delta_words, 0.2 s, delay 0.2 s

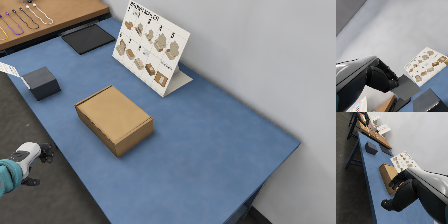R -324 579 332, 2 98 17, 13 -17 98, 43, tips 15 18 124, 21 76 125, 4 76 125. L -678 579 783, 62 58 53, -44 82 -38, 0, tips 15 -38 124, 22 -49 125, 4 -51 125. Base. Camera 1597, 0 73 68, 100 0 0

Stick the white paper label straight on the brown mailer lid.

R right 0 open 1t500500500i500500500m500499500 L right 0t502493498i499505498m500502499 B515497500
